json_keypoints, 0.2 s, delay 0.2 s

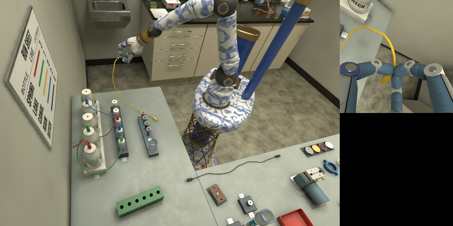R 173 -546 1101, 17 -64 -75, -76 -57 31, 1, tips 0 -14 133, 5 0 133, -5 4 134. Base. Camera 920 17 1706, -64 -20 -74, -43 89 13
{"arm": {"points": [152.8, -468.8, 1191.0, 181.4, -539.7, 1097.9, 165.5, -551.6, 1104.4], "thumb": [0.0, -13.8, 133.2], "index": [4.8, 0.4, 133.4], "middle": [-5.5, 3.9, 133.9]}, "base": [0.0, 0.0, 0.000]}

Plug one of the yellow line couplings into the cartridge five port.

{"arm": {"points": [189.1, -454.8, 1166.0, 222.7, -535.7, 1083.4, 206.6, -546.0, 1089.3], "thumb": [0.0, -6.1, 128.4], "index": [-7.2, -4.4, 124.6], "middle": [5.2, -2.8, 125.2]}, "base": [-0.1, 0.1, 0.000]}
